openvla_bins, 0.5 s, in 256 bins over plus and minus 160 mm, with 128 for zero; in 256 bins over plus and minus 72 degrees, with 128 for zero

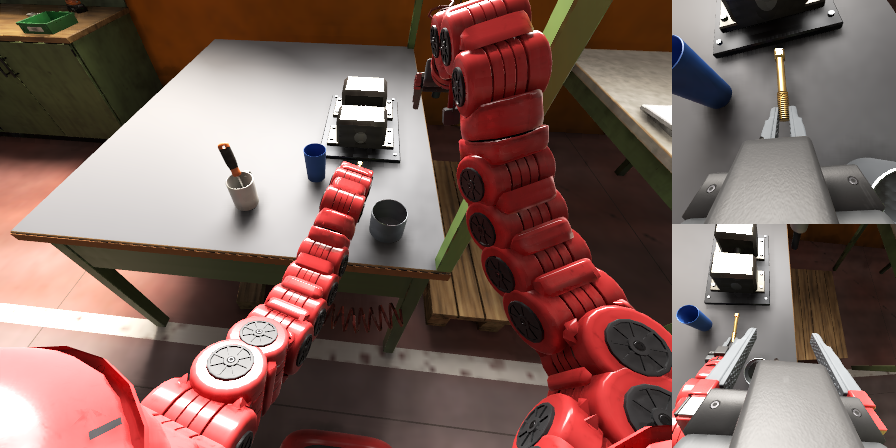R 216 -251 607, 20 0 98, 97 13 -20, 80. L 60 -119 902, 8 -6 99, 98 20 -6, 13. Camera 663, 0 -64 -77

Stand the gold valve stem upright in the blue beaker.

128 128 128 128 128 128 255 119 96 100 134 117 183 0
